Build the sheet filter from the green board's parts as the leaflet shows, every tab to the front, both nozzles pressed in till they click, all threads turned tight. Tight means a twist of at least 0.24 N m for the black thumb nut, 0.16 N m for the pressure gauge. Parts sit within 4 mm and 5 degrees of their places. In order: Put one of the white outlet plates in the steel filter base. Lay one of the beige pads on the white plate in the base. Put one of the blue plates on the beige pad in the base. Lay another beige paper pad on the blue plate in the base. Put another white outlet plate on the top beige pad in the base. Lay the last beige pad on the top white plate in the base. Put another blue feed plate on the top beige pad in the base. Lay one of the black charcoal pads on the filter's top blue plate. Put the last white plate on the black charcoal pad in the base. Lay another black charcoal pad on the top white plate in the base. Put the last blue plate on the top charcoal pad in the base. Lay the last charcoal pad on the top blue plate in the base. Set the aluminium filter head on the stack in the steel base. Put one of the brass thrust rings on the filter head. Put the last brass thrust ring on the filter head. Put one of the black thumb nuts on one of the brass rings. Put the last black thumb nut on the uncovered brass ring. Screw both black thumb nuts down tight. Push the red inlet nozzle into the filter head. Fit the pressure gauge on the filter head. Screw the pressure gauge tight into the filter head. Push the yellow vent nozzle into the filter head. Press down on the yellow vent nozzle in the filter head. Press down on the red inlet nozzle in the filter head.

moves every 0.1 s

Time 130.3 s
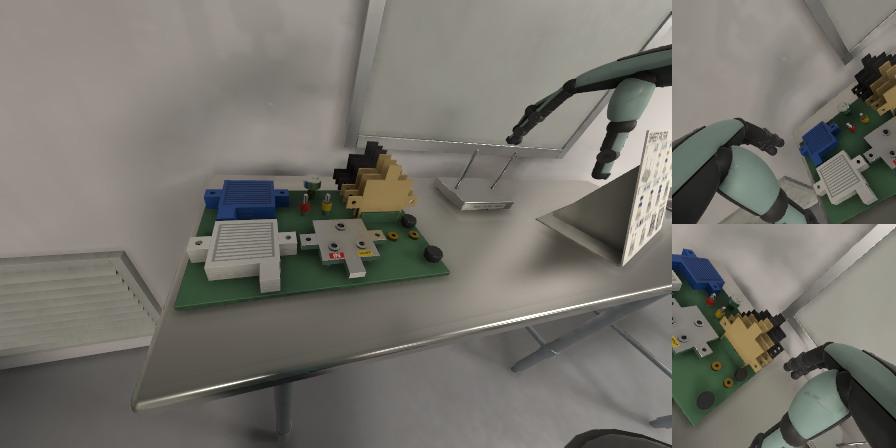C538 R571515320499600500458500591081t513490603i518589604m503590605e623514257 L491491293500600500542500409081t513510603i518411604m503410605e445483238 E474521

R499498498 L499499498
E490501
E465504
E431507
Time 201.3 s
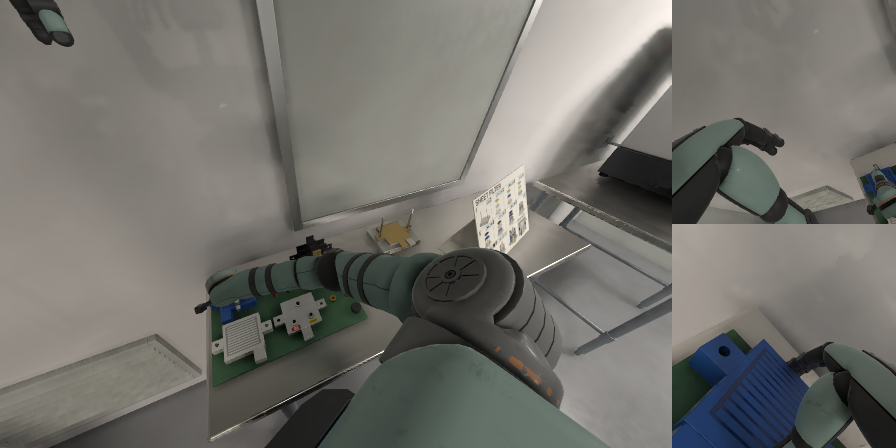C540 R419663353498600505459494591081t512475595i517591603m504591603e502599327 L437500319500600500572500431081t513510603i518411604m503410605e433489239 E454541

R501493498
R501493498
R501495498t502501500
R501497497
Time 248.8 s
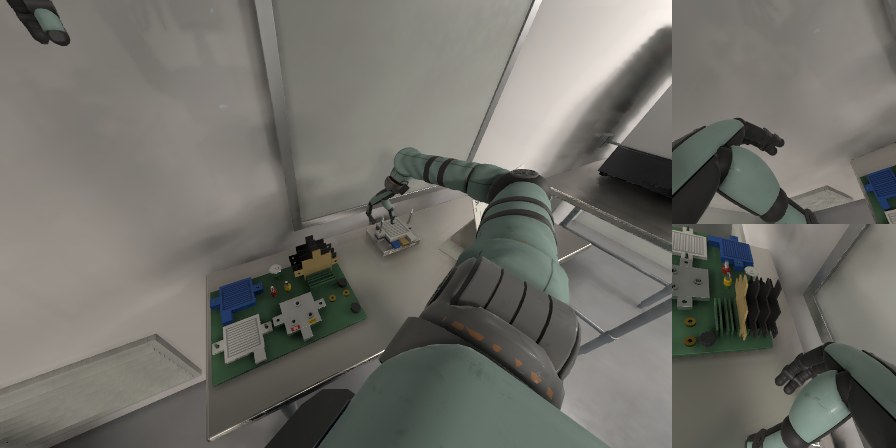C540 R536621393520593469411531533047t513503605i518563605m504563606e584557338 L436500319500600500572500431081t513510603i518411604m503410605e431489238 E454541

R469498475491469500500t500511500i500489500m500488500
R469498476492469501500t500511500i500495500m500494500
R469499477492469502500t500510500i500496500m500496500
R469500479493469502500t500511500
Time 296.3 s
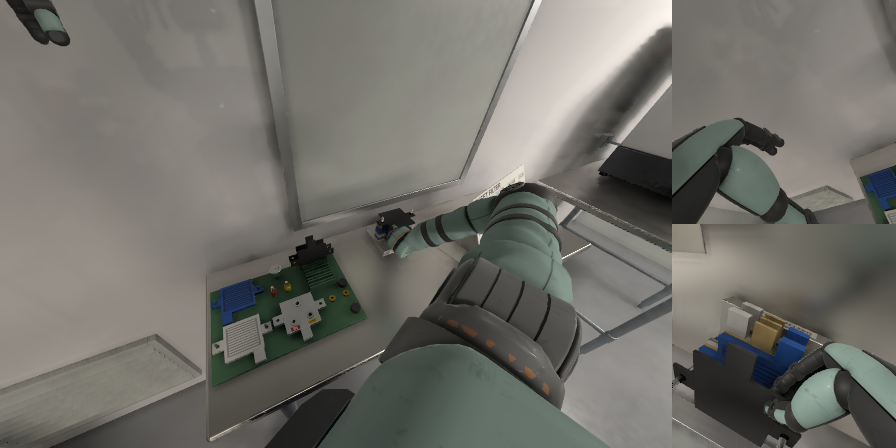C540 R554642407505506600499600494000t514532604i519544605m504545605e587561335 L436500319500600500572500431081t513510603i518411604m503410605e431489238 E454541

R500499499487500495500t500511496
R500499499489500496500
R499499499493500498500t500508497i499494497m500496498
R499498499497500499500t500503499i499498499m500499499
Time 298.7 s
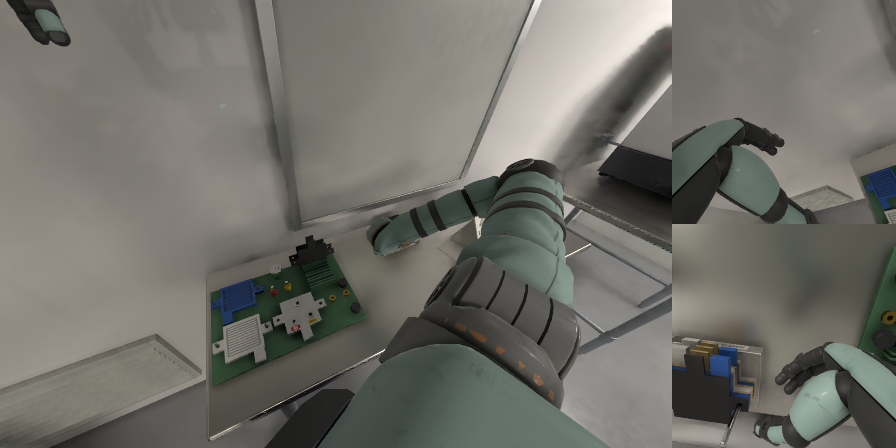C540 R538632385527529592476594477044t513511604i518569606m503568606e585553338 L436500319500600500572500431081t513510603i518411604m503410605e432489239 E454541

R456493472498522518500t500481500i500518500m500519500
R456495472498522519500t500482497i500517497m500519498
R456496471497522519500t500483494i500517493m500517495
R456496472497522518500t500483492i500515492m500515493
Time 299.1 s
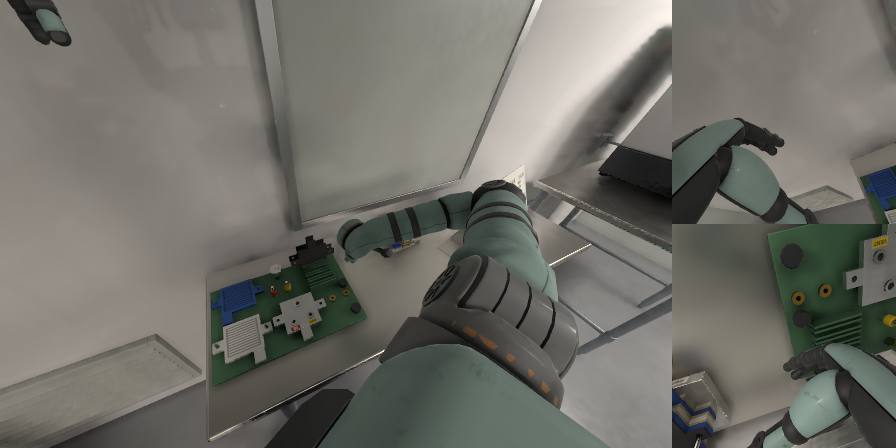C540 R519631372546543578444582487081t513488602i518591603m503592604e578566341 L437500319500600500572500431081t513510603i518411604m503410605e432489238 E454541

R456498472498522518500t498486492i500514491m500514492
R456499472498522519500t497490494m500510494
R457500473497522519500m500505496
R457501473497522519500t499498498
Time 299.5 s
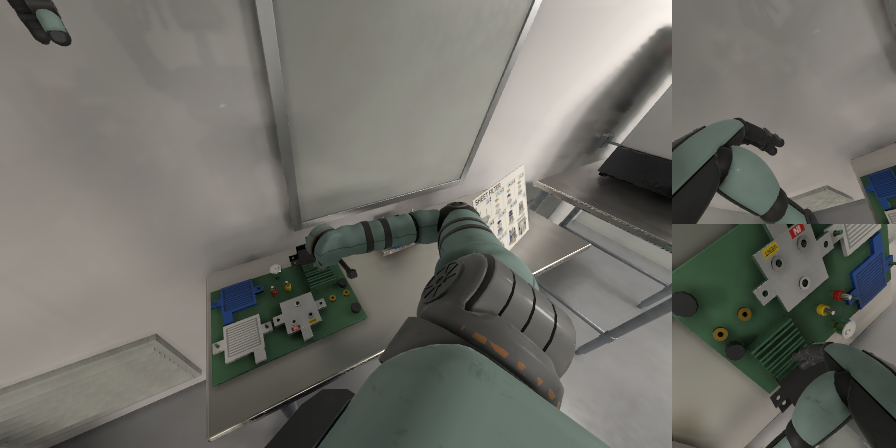C540 R501632360555560558423563507081t510474595i518604595m503605596e565581343 L437500319500600500572500431081t513510603i518411604m503410605e432489239 E454541

R458502473498522519500t501499499
R458503473498522519500t503500499
R458503474497522519500
R459504474497522519500
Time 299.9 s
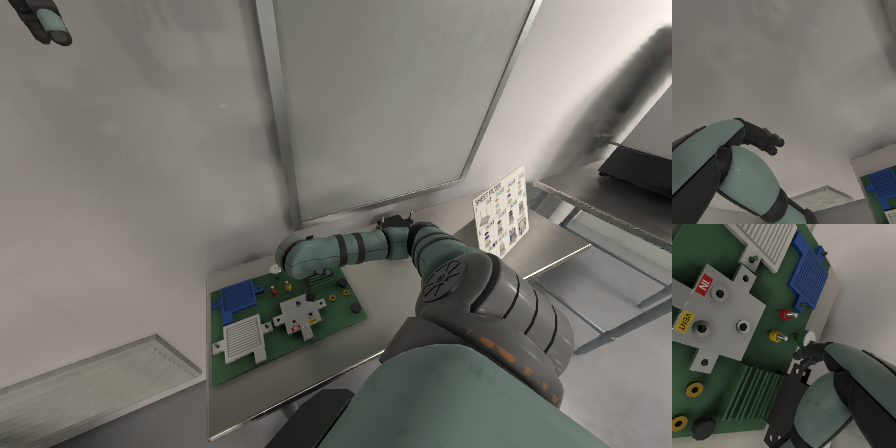C540 R482634348552577537415541533081t513474593i518605594m503605595e550593341 L437500319500600500572500431081t513510603i518411604m503410605e432489239 E454541

R459505473498522519500
R459506473498521519500
R460508474498521519500
R461510474497522519500
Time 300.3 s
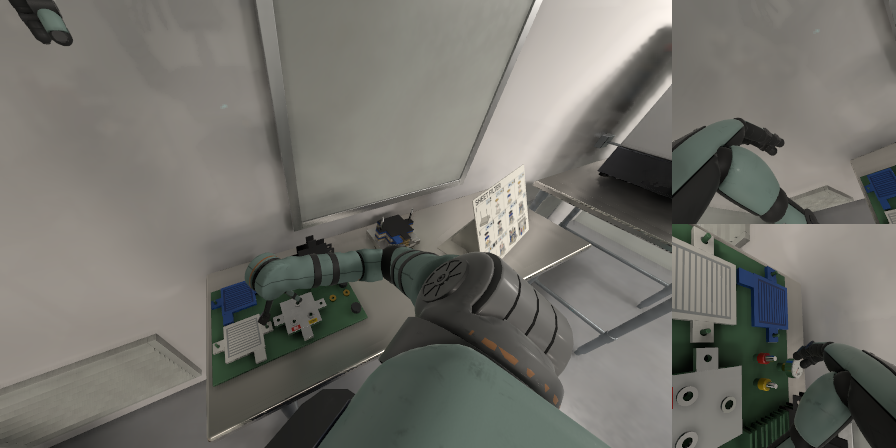C540 R463638337537591518422520560081t513474593i518605594m503605595e535605334 L437500319500600500572500431081t513510603i518411604m503410605e432489239 E454541

R461511474498522519500
R461514474498521519500
R462517474498520519500
R465522476498519517500e478511477
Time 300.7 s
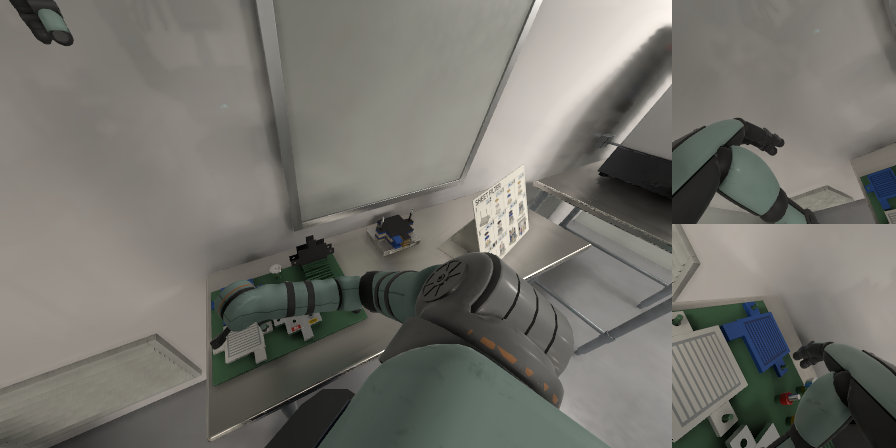C540 R445645325514599505443504582081t513474593i518605594m503605595e523614321 L437500319500600500572500431081t513510603i518411604m503410605e433489239 E454541

R470526479498517515500e481507480
R481523486499511511500e489504487
R492517493500505506500
R498510498
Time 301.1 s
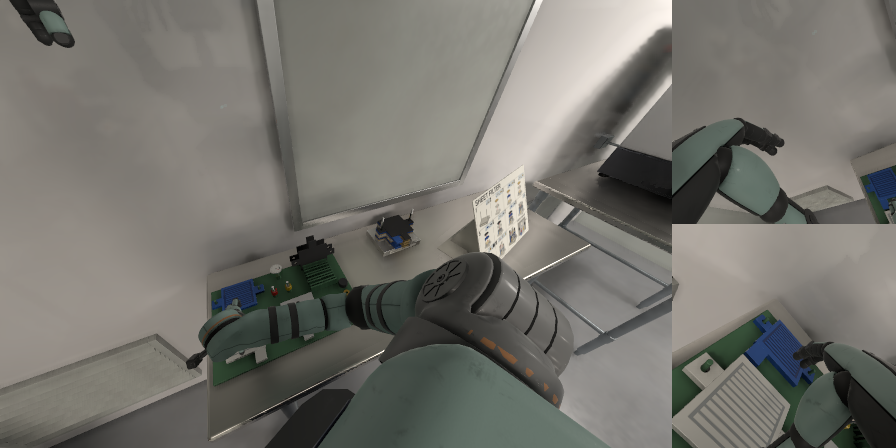C540 R435655319500600502459498591081t513474593i518605594m503605595e518616315 L437500319500600500572500431081t513510603i518411604m503410605e433489239 E454541

hold
hold
hold
hold
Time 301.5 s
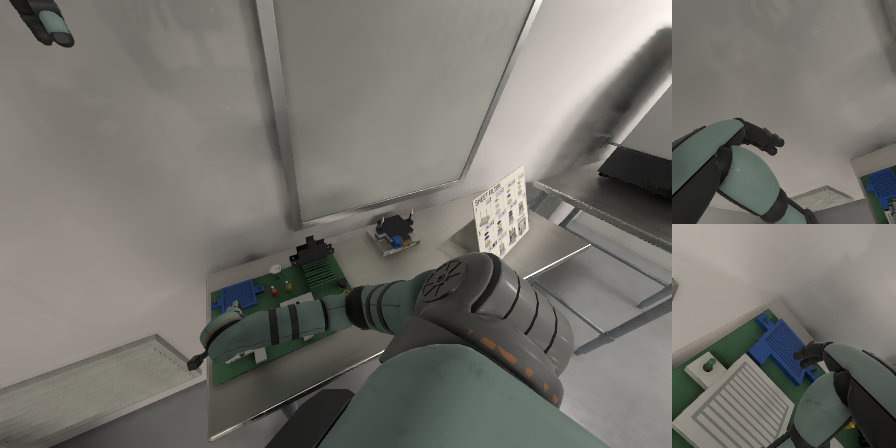C540 R435656319499600502459498591081t513474593i518605594m503605595e518616315 L437500319500600500572500431081t513510603i518411604m503410605e432489239 E454541

hold
hold
hold
R501499500
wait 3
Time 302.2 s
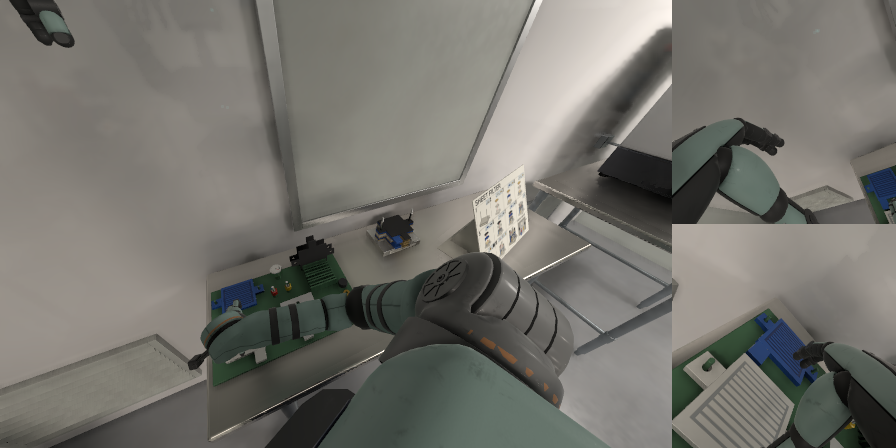C540 R435656319499600502459498591081t513474593i518605594m503605595e518616315 L437500319500600500572500431081t513510603i518411604m503410605e432489239 E454541

R500503499
R500508499
R499513499
R500516499501501500500
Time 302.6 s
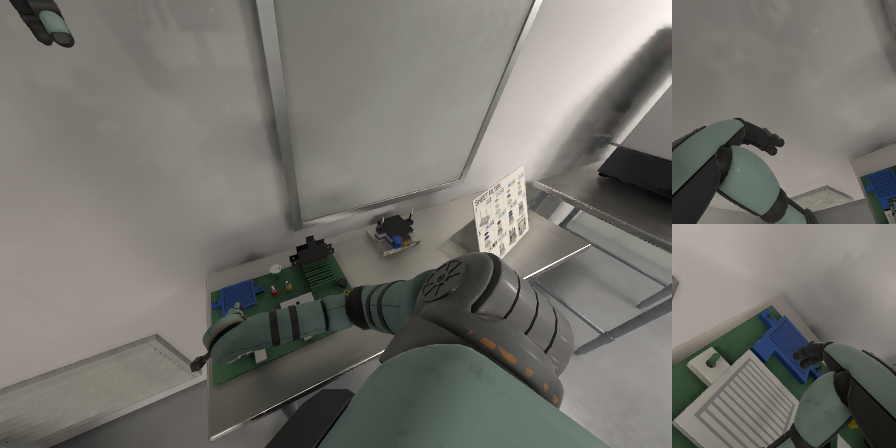C540 R435660320499600502459498591081t513474593i518605594m503605595e518616315 L437500319500600500572500431081t513510603i518411604m503410605e432489239 E454541

R500518499
R499518499
R499512499
R500506499500500501500e499498503
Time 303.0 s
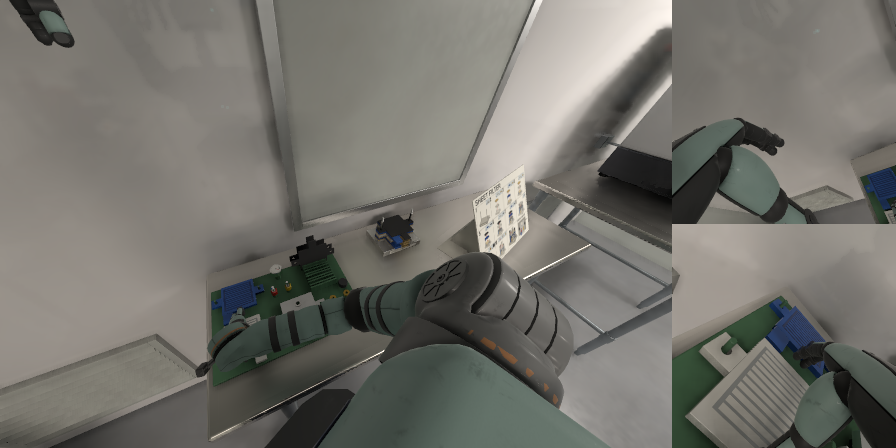C540 R434668320499600503459497591081t513474593i518605594m503605595e517617314 L437500319500600500572500431081t513510603i518411604m503410605e432489239 E454541

R501503499
R501500499
hold
Rt500501501i500497502m500497502
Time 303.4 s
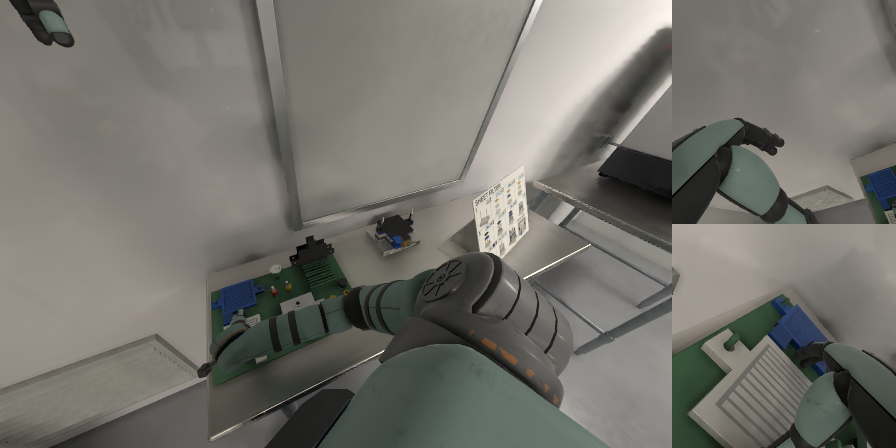C540 R435669320498600503460497591081t513474593i518605594m503605595e517616315 L437500319500600500572500431081t513510603i518411604m503410605e432489239 E454541

Rt500503503i500495504m500495504
Ri500495504
Rt500503502i500495503m500495503
Rt500503502i500493504m500495503
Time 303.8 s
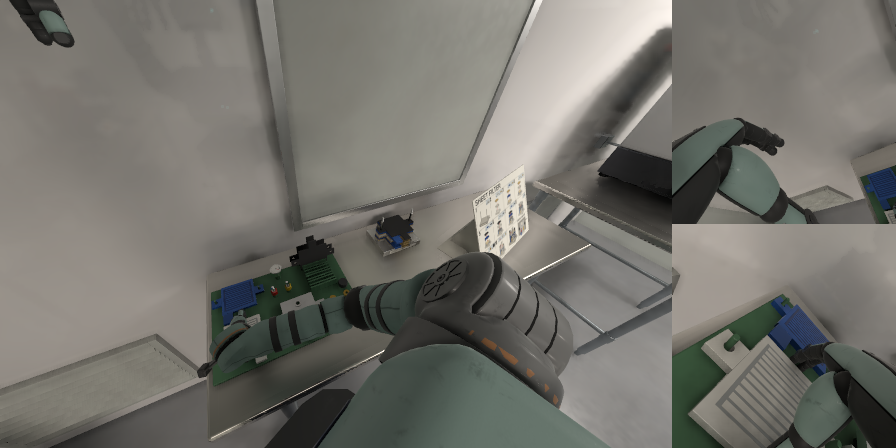C540 R435669320498600503460497591081t513477596i518599599m503599599e517616315 L437500319500600500572500431081t513510603i518411604m503410605e432489239 E454541

Rm500495503
Rt500504502i500495503m500496503
Rt500504502i500501499m500495503
Rt500505503m500494503
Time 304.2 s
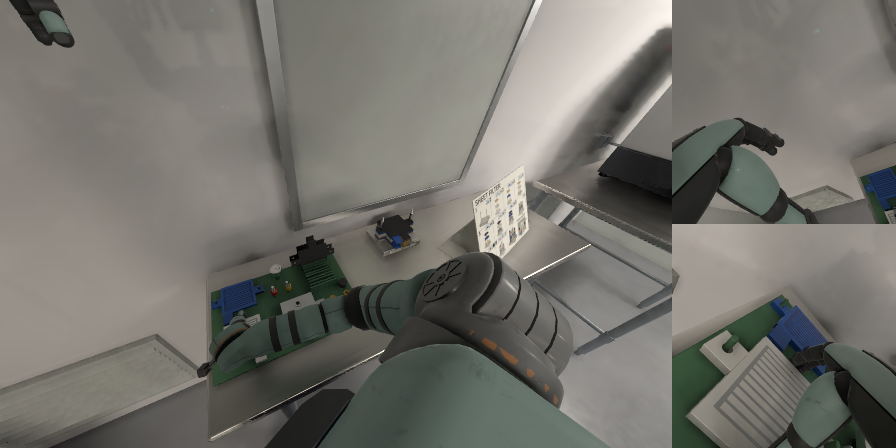C540 R434669320498600503460496591081t513479598i518596600m503597602e517616315 L437500319500600500572500431081t513510603i518411604m503410605e432489239 E454541

Rt499500500m500493503
Rm500492503
Ri500501500
Rm500491503
Rm500491502
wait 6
Ri500498500m500497500
Rt500511505i500491504m500492502
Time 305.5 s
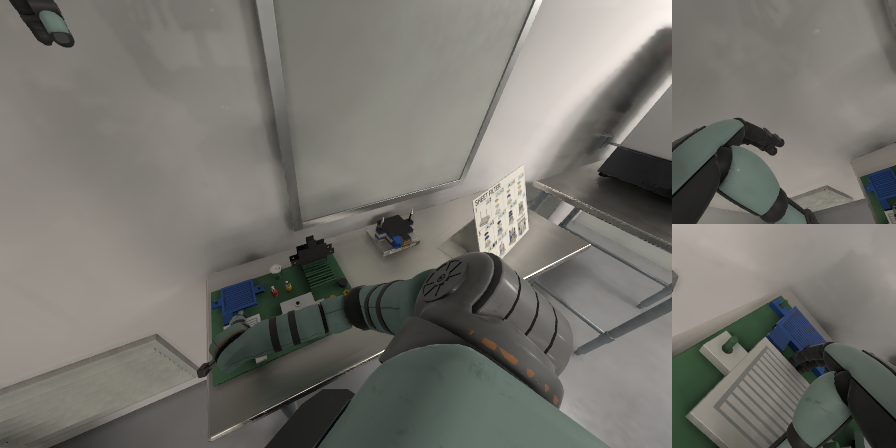C540 R434668320498600504460496591081t513479597i518598599m503596603e517616315 L437500319500600500572500431081t513510603i518411604m503410605e432489239 E454541

Rt501524507i499483505m500488502
Rt501533508i499478506m500483503
hold
Rt501531506i499478505m501484502
hold
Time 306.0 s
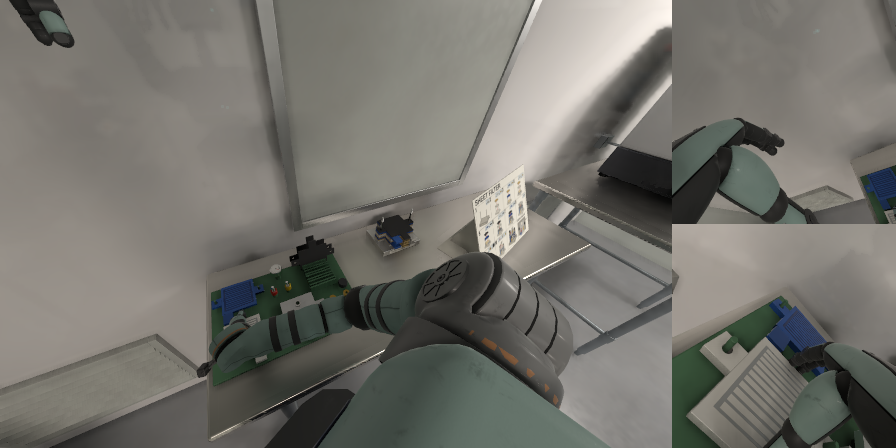C540 R434668320498600504459496591081t513483600i518594601m503594603e517616315 L437500319500600500572500431081t513510603i518411604m503410605e432489239 E454541

hold
R501496499t501531506
R501489499
R500475499
